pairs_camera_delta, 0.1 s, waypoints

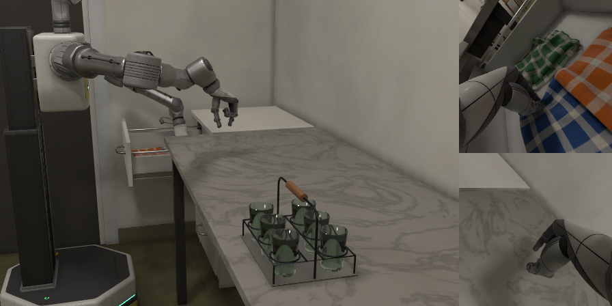R -18 -112 1910, 0 96 26, 85 -14 51, 17, tips 15 27 134, 16 74 136, 7 47 80, -11 43 71. L -242 4 2612, 13 92 37, -22 -34 92, 0, tips 17 -42 135, 19 -58 136, 7 -48 71, -11 -45 63. Base. Camera 1319, 0 -96 -26

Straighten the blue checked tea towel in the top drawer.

R: position x=-1 y=-1 z=+0 rotation rx=+0.1 ry=+0.0 rz=+0.0 grip=+1 thumb thumb_x=+0 thumb_y=+0 thumb_z=+0 index index_x=+0 index_y=+1 index_z=+0 middle middle_x=+0 middle_y=+0 middle_z=+0 ring ring_x=+0 ring_y=+0 ring_z=+0 | L: position x=+4 y=-18 z=-2 rotation rx=-1.0 ry=+0.1 rz=-0.3 grip=+1 thumb thumb_x=+3 thumb_y=-22 thumb_z=-9 index index_x=+3 index_y=+21 index_z=-9 middle middle_x=+0 middle_y=-1 middle_z=-3 ring ring_x=+0 ring_y=+0 ring_z=-1 | base forward=+0 left=+1 turn_left=+0.0
